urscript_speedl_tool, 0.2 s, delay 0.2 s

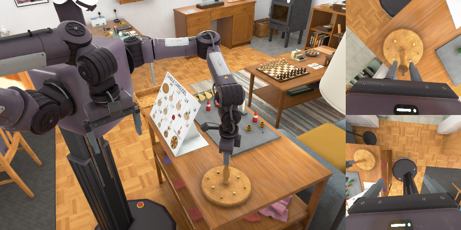R -183 409 497, 0 100 0, -85 0 -53, 110. L 150 698 683, 1 100 0, 33 0 94, 33. Base. Camera 1651, -5 57 82, 100 9 0

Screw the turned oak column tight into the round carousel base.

speedl(in_tool([0.000, 0.000, 0.000, 0.00, 0.00, 0.00]), a=5) # right
rq_move(0) # right
speedl(in_tool([0.000, 0.000, 0.000, 0.00, 0.00, 0.00]), a=5) # left
rq_move(221) # left
set_base([0.000, 0.000, 0.00])
